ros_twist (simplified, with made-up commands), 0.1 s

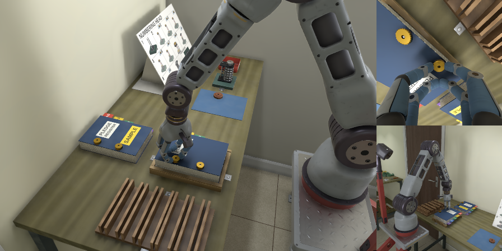R 737 11 81, 6 -5 -100, 73 69 1, 18, tips 18 -17 147, 18 17 146, -18 6 142, -18 -5 142. Base. Camera 548 630 747, 18 -74 -65, -96 -27 5

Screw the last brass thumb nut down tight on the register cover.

twist: {linear: {x: -0.036, y: -0.020, z: 0.009}, angular: {x: 0.03, y: -0.01, z: -2.12}}
gripper: {position: 0.004}
thumb: {thumb_x: 0.000, thumb_y: 0.000, thumb_z: 0.000}
index: {index_x: 0.000, index_y: 0.000, index_z: 0.000}
middle: {middle_x: 0.000, middle_y: 0.000, middle_z: 0.000}
ring: {ring_x: 0.000, ring_y: 0.000, ring_z: 0.000}
cmd_vel: {linear: {x: 0.000, y: 0.000}, angular: {z: 0.00}}
